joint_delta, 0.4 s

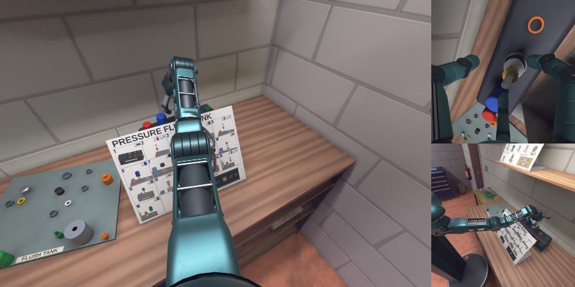R joints -9 74 42 17 -61 162, 785 157 215, 28 14 -95, -85 -42 -31, 76, tips 0 -46 152, 40 23 152, -40 23 152. Torso joints 583. Base. Camera 112 0 651, 71 0 -70, 0 -100 0

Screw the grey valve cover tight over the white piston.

R491516557496444516501t500500500i501501500m499500500 B500500500
